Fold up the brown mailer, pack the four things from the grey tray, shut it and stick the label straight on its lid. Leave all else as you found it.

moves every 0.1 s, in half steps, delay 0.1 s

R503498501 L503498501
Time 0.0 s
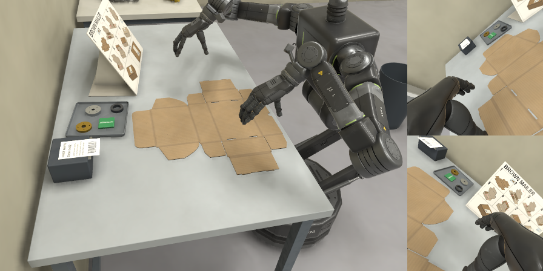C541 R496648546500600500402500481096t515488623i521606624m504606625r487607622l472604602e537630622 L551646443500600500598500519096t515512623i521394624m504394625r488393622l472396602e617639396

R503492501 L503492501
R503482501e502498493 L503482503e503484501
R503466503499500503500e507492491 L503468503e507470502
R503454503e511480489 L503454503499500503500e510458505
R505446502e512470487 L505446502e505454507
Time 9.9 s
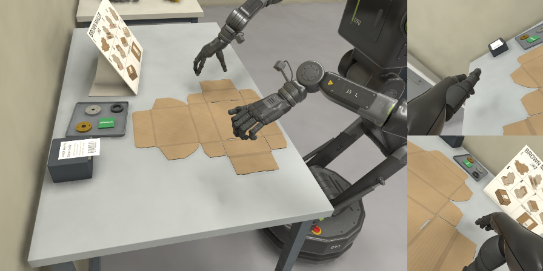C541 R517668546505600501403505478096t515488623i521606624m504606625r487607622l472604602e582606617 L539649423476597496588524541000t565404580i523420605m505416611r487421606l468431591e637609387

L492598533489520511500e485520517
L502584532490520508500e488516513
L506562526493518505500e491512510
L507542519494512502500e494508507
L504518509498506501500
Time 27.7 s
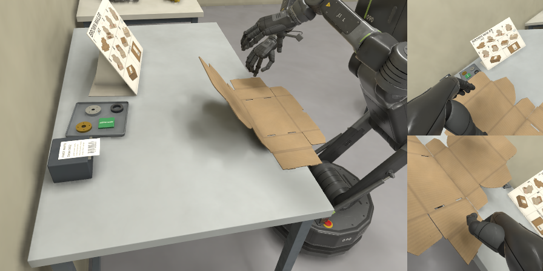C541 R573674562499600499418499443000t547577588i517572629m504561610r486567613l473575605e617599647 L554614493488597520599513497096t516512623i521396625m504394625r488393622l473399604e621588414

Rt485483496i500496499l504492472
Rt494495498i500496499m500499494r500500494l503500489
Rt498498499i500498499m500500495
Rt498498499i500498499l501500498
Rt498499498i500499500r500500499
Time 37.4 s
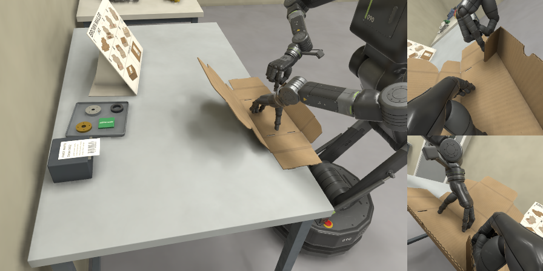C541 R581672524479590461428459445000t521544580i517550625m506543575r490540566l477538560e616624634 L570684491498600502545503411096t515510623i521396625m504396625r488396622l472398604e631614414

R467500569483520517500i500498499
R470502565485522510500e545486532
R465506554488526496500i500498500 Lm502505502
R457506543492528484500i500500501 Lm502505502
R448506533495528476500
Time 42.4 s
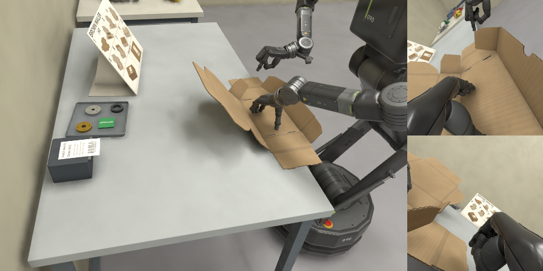C541 R569672563435574482429433481000t521544580i517548624m506543575r490540566l477538560e629616645 L570684491498600502545503411096t515510623i521396625m504396625r488396622l472398604e630614414

Lt500495501
Rt500500502i499503501
Rt499499515i499517504m500501511r500499505l501500501 Lm501504501
Rt497483537i500532504m499512532r499502526l501498514
Rt495455541i501549500m498541547r498529551l499511539
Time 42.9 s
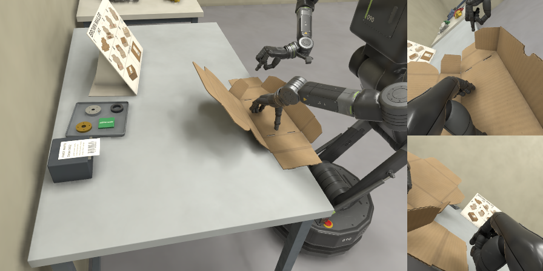C541 R569672563435574482428433481000t520544590i516558627m506543582r490539569l478538561e629616645 L570684491498600502545503411096t515510623i521396625m504397625r488396622l472398604e631614414

Rt496449527i504538498m498554538r497557549l494542546 Lm501504501
Rt498462507i503524496m499544517r499557527l493563528
Rt499481498i503512497m500523502r500540504l496553503
Rm500513499r500518498l500523495 Lt501496500
Rl501508497
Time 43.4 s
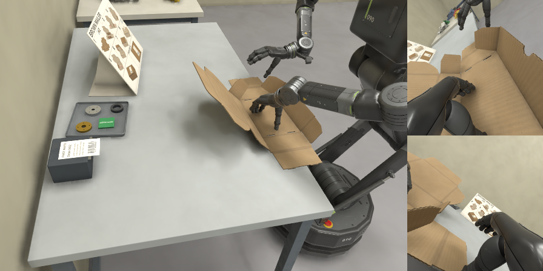C541 R569672563435574482429433481096t515490624i520604625m504600626r488602623l472598605e629616645 L570684491498600502545503411096t515510623i521396625m504396625r488396622l472398604e630614414

hold
R511518506498496505500t500502501i500498501m500498500r500498500l500501500
R536548520494488517500l500501500
R556574534491482527500m500498500
R564582537488480530500
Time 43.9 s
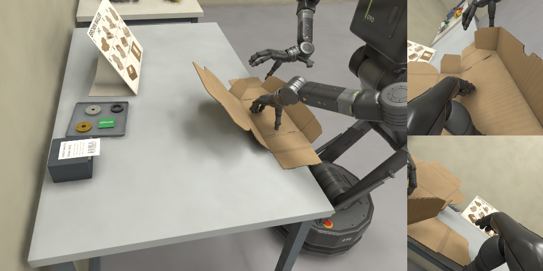C541 R573678566431569477435427479096t515490624i521603625m504604626r488604622l472602604e630617646 L570684491498600502544503410096t515510622i521396625m504396625r488396622l472398604e630614414

R560586532489480526500
R547590522493484520500
R527588513496490512500 Lm501504502
R506584504
R483564496
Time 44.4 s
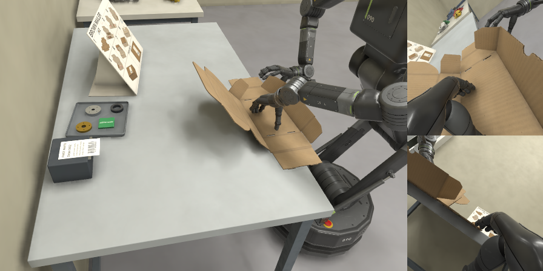C541 R585699572424553463452415477096t515490624i521603625m504604626r488604622l472601604e637630640 L570684491498600502545503410096t515510622i521396625m504396625r488396622l472398604e630614414

R466540490
R459512488
R466490490e480496497 Lm501505501
R476466494
R489438498501500497500
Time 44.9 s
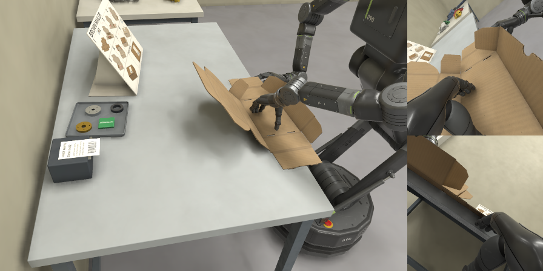C541 R578705570424553463452415477096t515490624i521603625m504604626r488604622l473601604e635636633 L570684491498600502544503410096t515510622i521396625m504396625r488396622l472398604e631614413

R495418498502500495500
R501410491502500495500
R504412481502500495500
R505414470502500495500
R508422460503500497500
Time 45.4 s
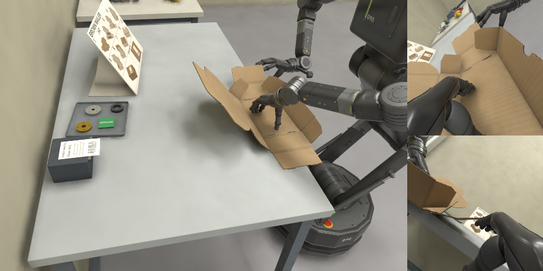C541 R578685568426557465448418476096t515490624i521603625m503603626r488604622l473601604e633623643 L570684491498600502544503410096t515510622i521396625m504396625r488396622l472398604e631614414

R509424451503502497500
R512432444501504497500
R513438435500504496500i500503499
R515452434502506493500t500497499i501505498m500503500r500503500l499503498
R517462433501510487500i501506498e494540472
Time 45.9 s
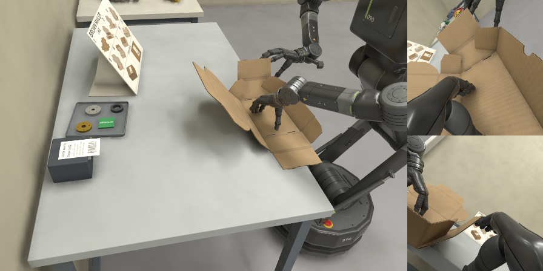C541 R581668555427560468445420476096t515490624i520602625m504604625r488604622l472601604e633620645 L570684491498600502544503410096t515510622i521396625m504396625r488396622l472398604e631614414

R521472438501514480500i501506498
R523480444501518474500i501506498
R522488451499520475500
R520494453493520481500
R516500457487520494500i501500500
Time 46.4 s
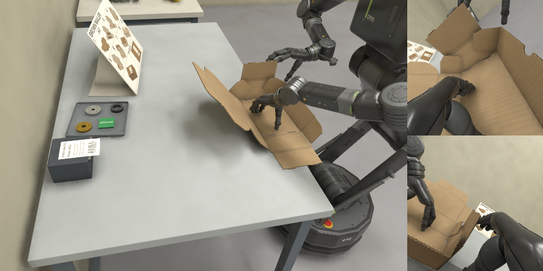C541 R587663541435573477428432485096t515487623i521609623m504606626r488607622l472601604e633632636 L570684491498600502544503410096t515510622i521396625m504396625r488396622l472398604e631614414

R511504461483518505500
R501504463483516511500i500498501
R486504465488510513500
R472502466495502510500t500501501i500496502m500499500r500499500e486522465
R461502466504496505500e469508476
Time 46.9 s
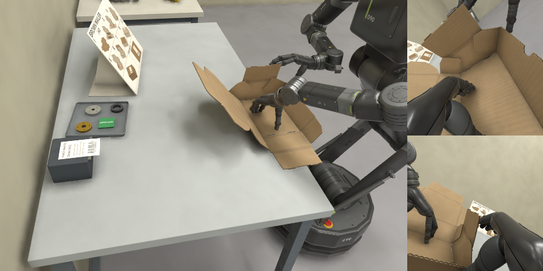C541 R587664532429566477431427503096t515487623i521608623m504606626r488607622l472601604e637646623 L570684491498600502544503410096t515510622i521396625m504396625r488396622l472398604e630614414

R459500467510490498500t500503501i500494502m500495500r500495500l500499501e463502482
R464502463517484493500t500501501i500494501
R475506463521482488500i500493501m500496500r500496500l500497501
R483508462522482479500m500496500r500496500
R489512466519486471500i501495500m500495500l500499500 Lt502496501
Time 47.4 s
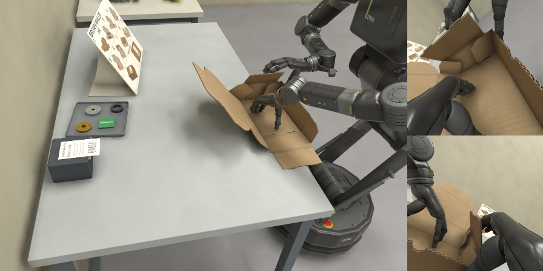C541 R580665524434572478429431488096t513484621i519600625m504601625r488601622l472598605e630647618 L570684491498600502544503410096t515510622i521396625m504396625r488396622l472398604e630614414

R492512469516490468500i502499500r500496500l500499501
R493510477511494472500t502511504i502497501m500499500r500495500l500497502
R497506486506496483500t501513504i501497501
Ri501494501m500499500r500496500
Rt502509503l500498501
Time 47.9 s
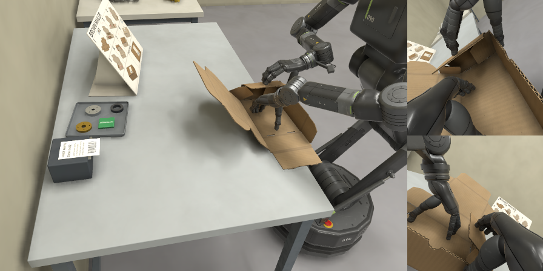C541 R579667519451585482418448477093t513490624i520598625m504597625r488595622l472595607e624647613 L570684491498600502544503410096t515510622i521396625m504396625r488396622l472398604e630614414

hold
hold
hold
hold
hold
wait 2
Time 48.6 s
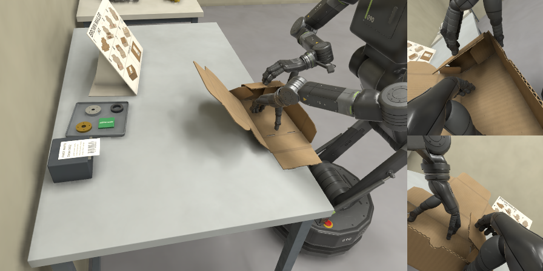C541 R579667519451585482418448477091t514491624i520597625m504596625r488593622l472593608e624647613 L570684491498600502544503410096t515510622i521396625m504396625r488396622l472398604e630614414

L507514495
L508494488499498496500
L509468479499494496500
Rt501508502i501494501m500499500r500498500l500499500 L504436477500484500500t500499501
L498412479503476503500t499502501m499498499
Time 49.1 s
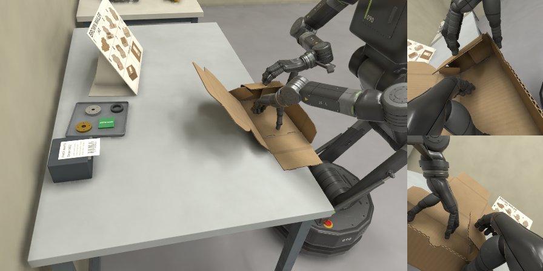C541 R579667519451586482418448477089t515493625i520597625m504596625r488593622l472593608e624647613 L571683489499600502546502411094t516507623i521396625m505400626r488396622l472398604e632612412

Rt500506501 L495402481503468503500t499503501m499496499e519454465
L492396479505464502500t499497501i500504501m499500499r500502500l500503501
L484400481503462503500t499493502i500503501m500500499r500505500
Rt500505501m500499500 L471408481503458501500t500482503i500507502m500504500
L449418479503456501500t500499500i500502500m500501500
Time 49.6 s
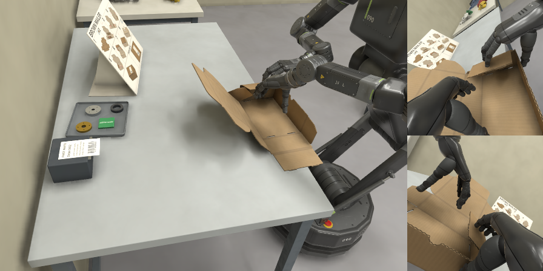C541 R579667519452586482418448477086t516496625i521597625m504595625r488591622l472592608e624647613 L569659484495600504568506427092t515506625i521399626m504399625r488398622l473402606e636602404

L431428477502452499500t500493501i500505501m500504500l499497499
L416434477500450500500t500509498i500496499m500501500
L410436479500448500500t500502499i500498499m500501500e452472531
L410438479500448500500t500491501i500505501m500503501
L410438477498448501500t500502499i500500499m500500501
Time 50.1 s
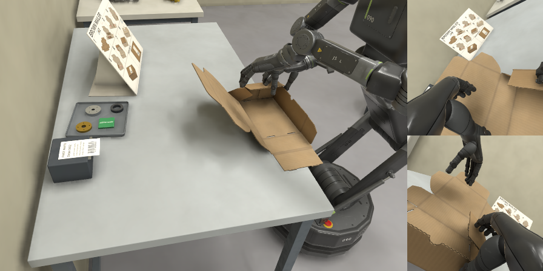C541 R579667519452586482418448477085t516496625i521597625m504595625r488591622l472592608e624647613 L552641478494600503592507461086t515502625i521401626m504402625r488401622l472401605e629597407

L411442477498450501500t500505499i500499499m500499500
L410446477498452501500
L407462476498464501500
L407484476499476503500e459482555
L418510478501488502500
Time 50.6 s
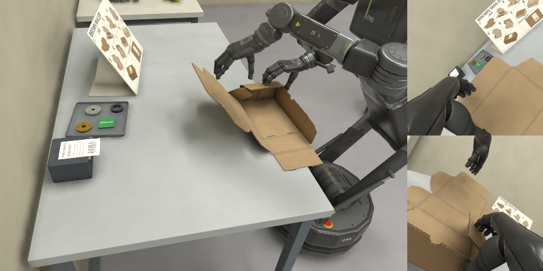C541 R579667519452586482418448477085t516496625i521597625m504595625r488591622l472592608e624647613 L527627471494600500600506502088t515504625i521402625m504402625r488401622l472401605e614589423

Ri500494501 L440534483
L466554490
L490556497
L526526511
L553484526
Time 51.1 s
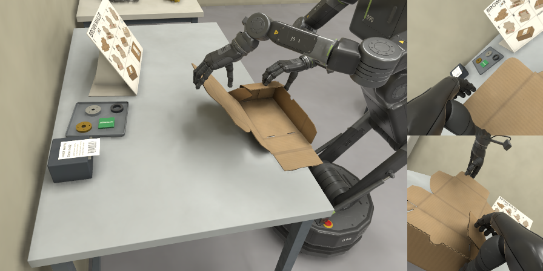C541 R579668519452586482418448477084t516497625i521597625m504595625r488591622l472592608e624647613 L516636469494600500600506506088t515504625i521402625m504402625r488401622l472401605e611592429

L567458534e517482467
L571456539e513478473
L570456537
L571458539499500498500
L571462539i500501501
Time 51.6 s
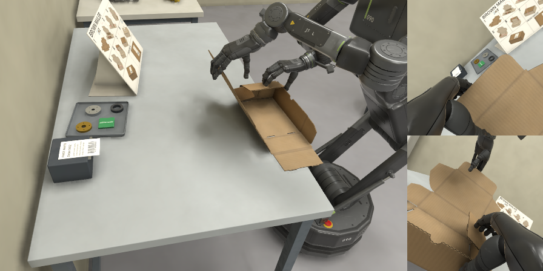C541 R579668519452586482417449477083t516497626i521596626m504595625r488591622l472592608e624647613 L531629476492600500600508506088t515504625i521401625m504402625r488401622l472401605e615590422

L573466538i500501500
L577472537
L580474535e505484492
Rr500499500 L583480530i500499500e505482492
Rl500499501 L581484526
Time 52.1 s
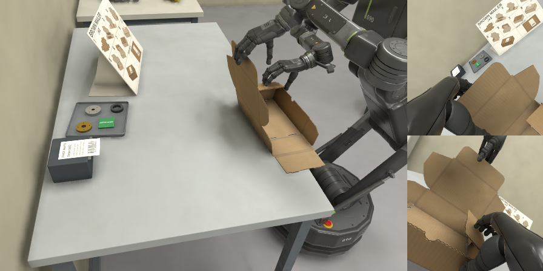C541 R579668519452586482418448477081t516499626i521594626m504595625r488591622l472592608e624647613 L549621486492600500600508506088t515504625i521402625m504402625r488401622l472401605e617587419

L584490523
L580492523i500501500
Rt500502500 L553496514
Ri500497500
Rm500499500
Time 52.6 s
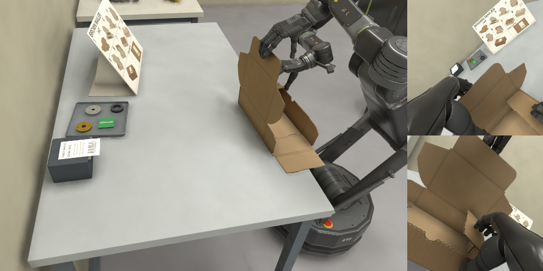C541 R579668519452586482417449477080t516499626i521594626m504595625r488590622l472591608e624647613 L568619491492600500600508506088t515504625i521401625m504402625r488401622l472401605e618586417

Rt499503500i500497500
Ri500497500r500499500
Ri500496500m500499500l500499500
R499500496502500499500t500504500m500498500r500498500
R492502479505496490500
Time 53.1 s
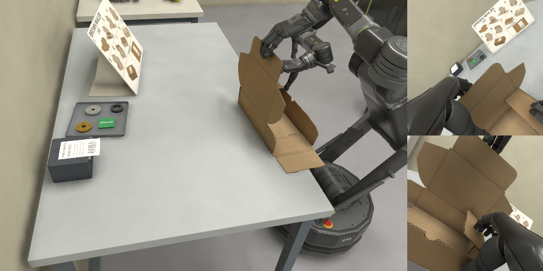C541 R579668519452586482417449477079t515499625i521592625m504594625r488590622l472591609e624647613 L568619491493600500600507506088t515504625i521401625m504402625r488401622l472401605e618586417

R486506465507492478500l500499500e464500467
R487508466508494471500t500504500i500496500m500498499r500498500e459498462
R490508480509498469500t500504500i500496500m500498500l500498501e464496469
R493498494518494463500t500504500i500496500m500497500r500498500 Li500501501
R493490503526484456500t501505500i500497500m500497500r500497500l500498500
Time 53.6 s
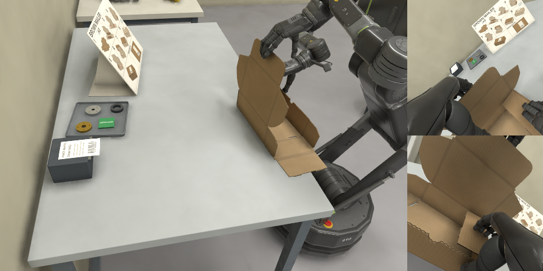C541 R577669513467593485411464472072t514502625i521588625m504591625r488588622l472589609e617647606 L568619491493600500600507506088t515504625i521401625m504402625r488401622l472401605e618586417

R488486509527470453500t501503500i500499500m500499500r500499500l500500499
R485484512525458454500t500499499i500503500m500501500r500502500l500504499 Li500501500
R482486515520448464500t500497499i500506500m500502500r500505500l501503500
R483490517514438475500t499498499i500504500l500503499
R483496517508434488500t500499500m500502501r500503500 L503498501
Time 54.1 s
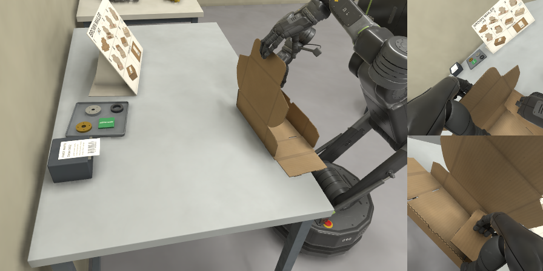C541 R576666516503600503417504444070t515504624i521589625m504589625r488589621l472591608e603638604 L568619491493600500600507506088t515504625i521402626m504402625r488401622l472401605e618586417

R482498515503430497500t500502500i500499500m500500501r500499501l500501500
R484500513498430501500
R483504511493428503500t500503500i500498500m500499501r500497500l500501500
R482506509486432503500t500504500m500499500
R481508507483434505500t500510500i500495500m500497500r500497500l500497501
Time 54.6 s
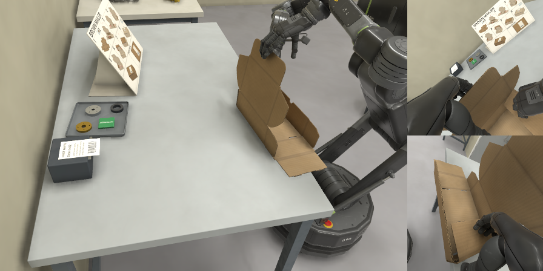C541 R571665519503600508464508407069t515505624i521589625m504588625r488589622l473591608e598628612 L568619491493600500600507506088t515504625i521402626m504402625r488401622l472401605e618586417

R484512502477438502500t501519499i500490500m500495499
R486516497477440501500t501519499i500489500m500494500r500496500l499497500
R488522496475444497500t500495500i500499500m500499501l500497500
R492524495477450496500t499490501i500501500m500499501r500496500
R496526495496468500500t499489500m500500501l499501499 Li501500499
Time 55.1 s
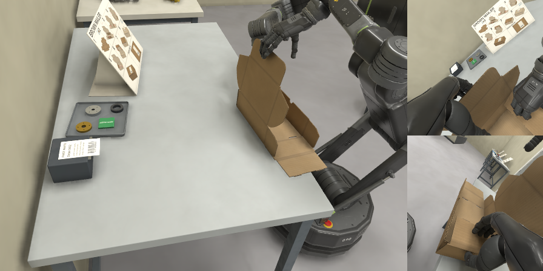C541 R567668518502599490516489402044t516522624i521579625m504581625r488585622l473584611e597626613 L568619491493600500600507506088t515504625i521402626m504402625r488401622l472401605e618586418

R500524496515486505500t499500500i500498500m500497501r500498500l499506498
R502520499527498509500t500505500m500499500r500494500l499501498
R503516501527500509500t500509500i500497500m500499500l499497498
R501512504522500507500
R501512504517500506500t500506499i500496500m500497500r500496500l500495499 Li499500501
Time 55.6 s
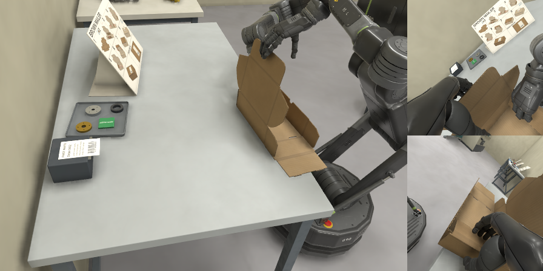C541 R566674518500600498530498405049t515517624i521579625m504581625r488578622l473581610e594626608 L568619491493600500600507506088t515504625i522401625m504402625r488401622l472401605e618586418

R500510504515500505500t500505499i500495499m500496499r500496500l500496500
R500508504510500505500m500496500r500496500l500496500
R500508506508500503500t500504500i500496500m500497500r500499500l500497500
R500506506507500502500m500497500r500499500 Li500502500
R500504506t500503500i500496500r500499500l500498500
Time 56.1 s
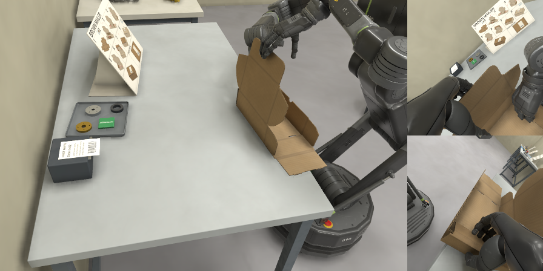C541 R566676519497599510530510405038t515524624i521575625m504577625r488574622l473574609e592625605 L568619491493600500600507506088t515504625i521401625m504402625r488401622l472401605e618586418

R500504506504500500500t500503500i500496500m500497500l500497500
R500502506t500503500i500496500m500497500
R498502507503500503500t500504499i500496500r500499500l500498500
R498502507t500504499i500496499m500497500l500498500
R498502507503500501500l500498500
